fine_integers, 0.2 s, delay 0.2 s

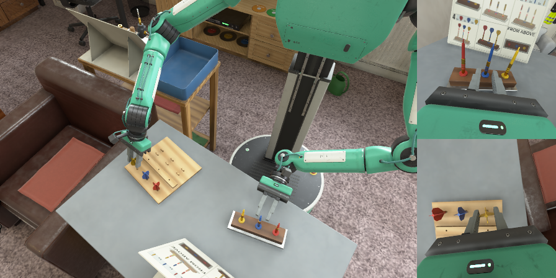R 547 -519 64, 34 -9 -94, -27 -96 -1, 33. L 561 -3 63, 96 -9 -26, -10 -100 0, 26. Base. Camera 992 -23 1012, -55 -23 -80, -39 92 0
54675,-51859,6419,30229,-4155,5433,3308,56129,-315,6321,24501,-1228,18734,2557,0,0,0

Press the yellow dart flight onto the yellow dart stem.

54964,-49594,9972,30521,-2931,5369,2367,56128,-318,6323,24491,-1212,18727,2557,9,-1,1
